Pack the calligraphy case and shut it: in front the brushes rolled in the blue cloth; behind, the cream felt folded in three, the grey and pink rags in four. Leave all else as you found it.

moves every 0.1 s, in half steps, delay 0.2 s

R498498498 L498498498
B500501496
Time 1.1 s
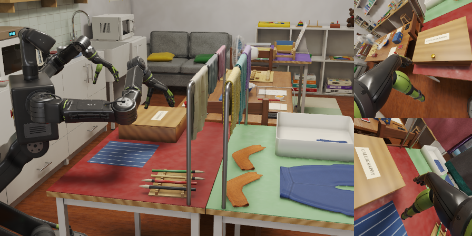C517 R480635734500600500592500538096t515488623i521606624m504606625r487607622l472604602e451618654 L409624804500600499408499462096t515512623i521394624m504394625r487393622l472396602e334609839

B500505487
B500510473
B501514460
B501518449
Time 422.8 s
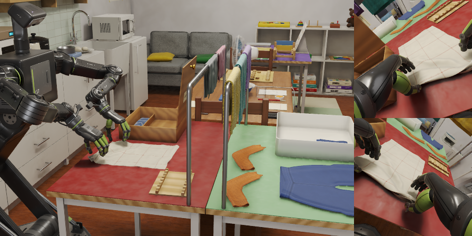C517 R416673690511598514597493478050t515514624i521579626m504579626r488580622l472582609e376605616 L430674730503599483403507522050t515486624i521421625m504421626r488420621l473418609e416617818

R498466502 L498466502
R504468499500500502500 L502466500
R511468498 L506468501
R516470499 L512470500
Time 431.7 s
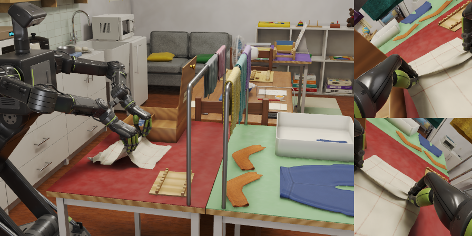C517 R453668685511599511597492479000t515536625i521550625m505549625r488546622l472549609e383598623 L461669726505599485403508522000t515465625i521452625m503452626r488453622l473451609e420611814

hold
R496490499500500498500 L498488500
R496478501 L496476499498500498500
R496466501499500496500 L496464501499500496500e503478505
R496456501499500496500 L496456501499500496500
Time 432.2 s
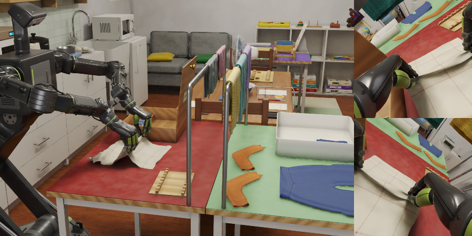C517 R453667685512599512597491478000t515536625i521550625m505549625r488546622l472549609e383597622 L461668726505599484403509522000t515465625i521452625m503452626r488453622l473451609e420610814

R496448501499500496500 L494446499499500496500
R498442502499500494500 L494440499499500494500
R498438502499500494500 L496438499499500494500
R496434501499500494500 L496434499499500494500
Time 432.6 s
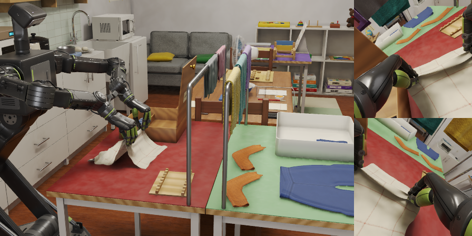C517 R453657685515598511597488478000t515536625i521550625m505549625r488546622l472549609e382592621 L460658726509598483403512522000t515465626i521452625m503452626r488453622l473451609e420605816

R496430501499500494500 L496430501499500494500
R498426502499500494500e492460499 L496428501499500494500e500462502
R498424502497500493500e492458499 L496422499499500494500
R496420499497500493500e490462498 L496418499499500494500
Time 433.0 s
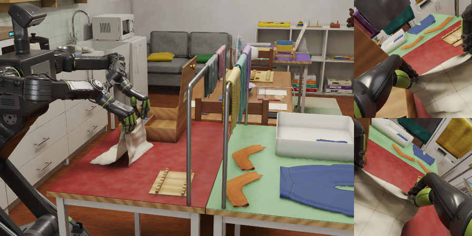C517 R452641685520597510596482478000t515536625i521550625m505549625r488546622l472549609e380585620 L460642726514597482404518521000t515465626i521452625m503452626r488453622l473451609e420599817

R496416499499500492500e486460498 L496416501497500491500
R498416500499500492500 L496416501497500491500
R498420502497500493500 L494420501499500494500
R498424502497500493500 L496422499499500494500
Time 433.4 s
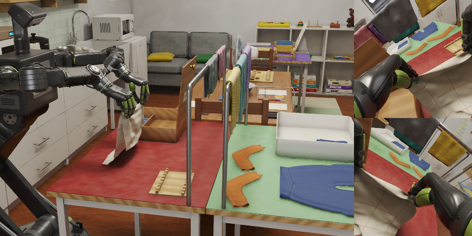C517 R452625685525596509595477479000t515536625i521550625m505549625r488546622l472549609e377576619 L460626726519596481405523521000t515465626i521452625m503452626r488453622l473451609e420591817

R498426500499500494500 L498426500499500494500
R498430500499500494500 L498430500499500494500e496464497
R498432500499500494500 L498432500499500496500
R498434500499500496500 L498432500499500496500
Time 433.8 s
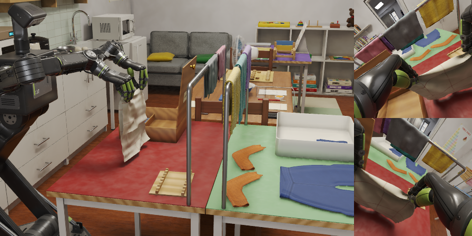C517 R452609685530595508594472479000t515536625i521550625m505549625r488546622l472549609e375569620 L460610726524595480406528521000t515465626i521452625m503452626r488453622l473451609e420583817

R500434500499500496500 L498434500499500494500
R502438500499500494500 L500438500499500494500
R500446500 L500448500499502496500
R500456500499500496500 L500456500499500496500
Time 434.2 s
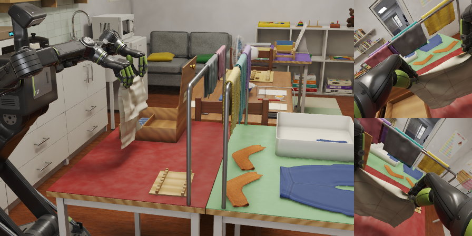C517 R453595685534594507593468479000t515536625i521550625m505549625r488546622l472549609e373564621 L461596726528594480407532520000t515465626i521452625m503452626r488453622l473451609e419577815

R500468500 L498468500
R498478500 L498478500
R498488500500500498500 L498488500
hold
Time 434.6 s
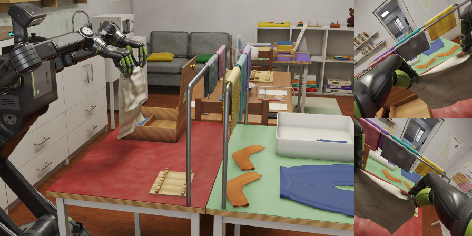C517 R453586685536593506592466479000t515536625i521550625m505549625r488546622l472549609e372562622 L461587726530593479408534520000t515465626i521452625m503452626r488453622l473451609e419574814

L498498502
hold
hold
hold
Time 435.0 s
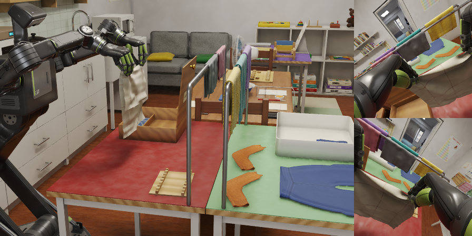C517 R453586685537593506592465479000t515536625i521550625m505549625r488546622l472549609e372562622 L461587726530593479408534520000t515465626i521452625m503452626r488453622l473451609e419574814

hold
hold
hold
hold
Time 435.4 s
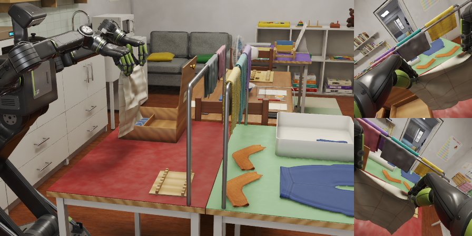C517 R453586685537593506592465479000t515536625i521550625m505549625r488546622l472549609e372562622 L461587726530593479408534520000t515465626i521452625m503452626r488453622l473451609e419574814

hold
hold
hold
hold
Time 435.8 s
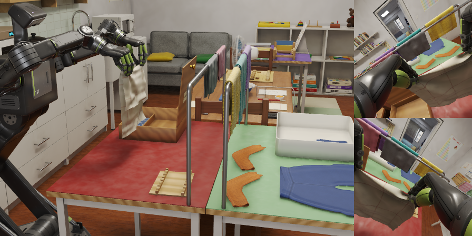C517 R453586685537593506592465479000t515536625i521550625m505549625r488546622l472549609e372562622 L461587726530593479408534520000t515465626i521452625m503452626r488453622l473451609e419574814

hold
hold
hold
B500501500
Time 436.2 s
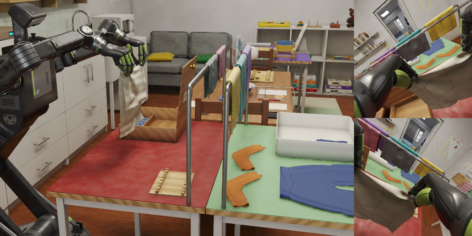C517 R453586685537593506592465479000t515536625i521550625m505549625r488546622l472549609e372562622 L461587726530593479408534520000t515465626i521452625m503452626r488453622l473451609e419574814

B500506500
B500515500
B500525500
B499534500
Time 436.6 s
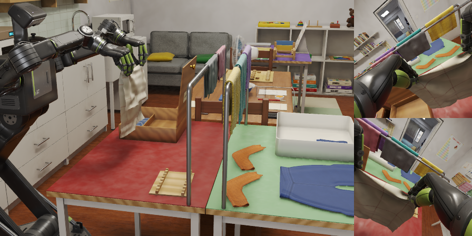C517 R453586685537593507591465479000t515536625i521550625m505549625r488546622l472549609e373562625 L461587727530593480408534520000t515465626i521452625m503452626r488453622l473451609e420574817

B499542500
B500549499
B500555499
B499558500
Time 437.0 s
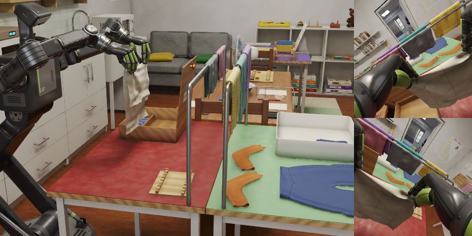C517 R457586705537593506591465479000t515536625i521550625m505549625r488546622l472549609e377561642 L465587746530593479408534520000t515465626i521452625m503452626r488453622l473451609e423574835

L498498500 B499562500
B499562499
B499561499
B499559500
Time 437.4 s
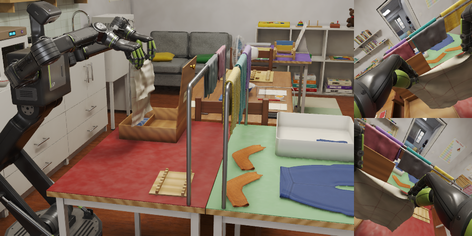C517 R463586730537593506591465479000t515536625i521550625m505549625r488546622l472549609e381562667 L471587771530593479408534521000t515465626i521452625m503452626r488453622l473451609e429574860

B500556500
B500550500
B500542500
B499534499
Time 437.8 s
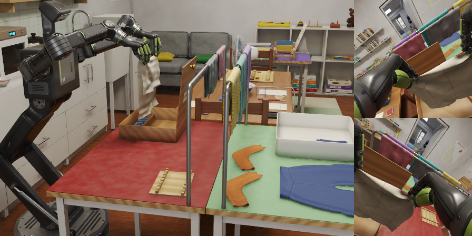C517 R468586755537593506591465479000t515536625i521550625m505549625r488546622l472549609e387562691 L476587796530593479408534520000t515465626i521452625m503452626r488453622l473451609e434574883

L495496493500500498500 B499526499
B500516500
hold
hold
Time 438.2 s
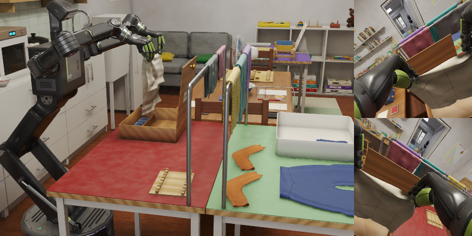C517 R470586765537593506591465479000t515536625i521550625m505549625r488546622l472549609e389562702 L478587807530593479408534521000t515465626i521452625m503452626r488453622l473451609e437574894

hold
L496498499
hold
hold
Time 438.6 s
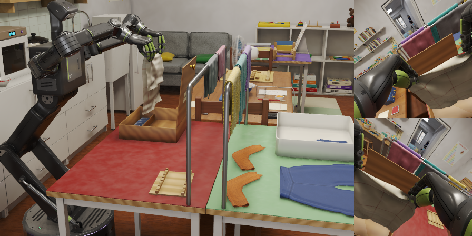C517 R470586765537593506591466479000t515536625i521550625m505549625r488546622l472549609e389562702 L479587806530593479408534521000t515465626i521452625m503452626r488453622l473451609e437574895

hold
hold
hold
hold
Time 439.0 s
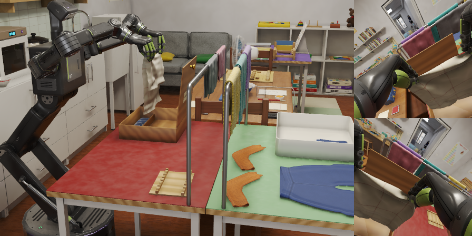C517 R470586766537593506591465479000t515536625i521550625m505549625r488546622l472549609e389562703 L479587807530593479408534521000t515465626i521452625m503452626r488453622l473451609e437574895

hold
R498502502 L498502502
R498516502e502518500 L498516502e500518500
R498532500e500536500 L498532500e500536500
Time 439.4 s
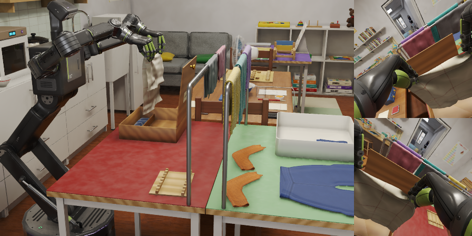C517 R470586765537593506591465479000t515536625i521550625m505549625r488546622l472549609e389562703 L479587807530593479408534521000t515465626i521452625m503452626r488453622l473451609e437575895

R498546500e500548500 L498546500e500548498
R498550500e502550498 L496550499e502552500
R496548499e502546498 L496548501e502548500
R498538500e500540500 L498538502e500540500
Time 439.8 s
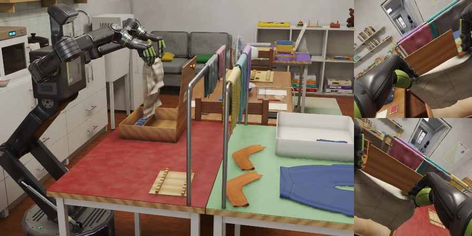C517 R470596765537593506591465479000t515536625i521550625m505549625r488546622l472549609e389571702 L478597807530593479408534521000t515465626i521452625m503452626r488453622l473451609e437584895

R498536502e500540500 L498536500e500538500
R498536502e502540500 L498536500e500540498
R498532500e500538502 L498532500e500536498
R498516500e500526502 L498516500e498524498
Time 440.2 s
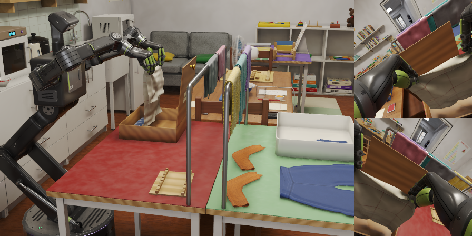C517 R470604765537593506591465479000t515536625i521550625m505549625r488546622l472549609e389580702 L479605807530593479408535521000t515465626i521452625m503452626r488453622l473451609e437593895

hold
hold
hold
hold
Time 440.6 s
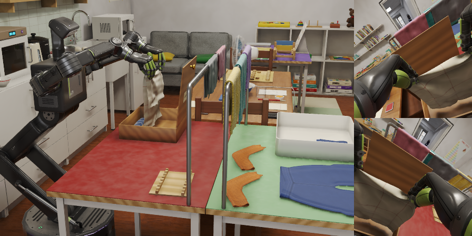C517 R470607765537593506591465479000t515536625i521550625m505549625r488546622l472549609e389583703 L479608807530593479408534521000t515465626i521452625m503452626r488453622l473451609e437596895

hold
R500502502 L498502502
R502508502 L500506502
R506514503 L502512502
R508516501 L506518503
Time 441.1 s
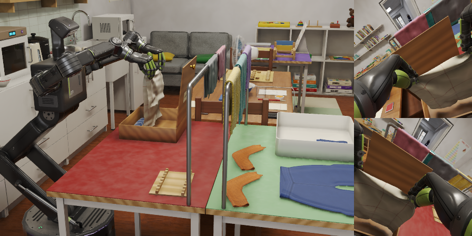C517 R471608766537593506591465479000t515536625i521550625m505549625r488546622l472549609e390583703 L479609807530593479408535521000t515465626i521452625m503452626r488453622l473451609e437596895

R512520500 L508522501
R514524498 L510524500500500498500
R519526497498498498500 L515526496499500496500
R521528495499498496500 L519528495499500496500
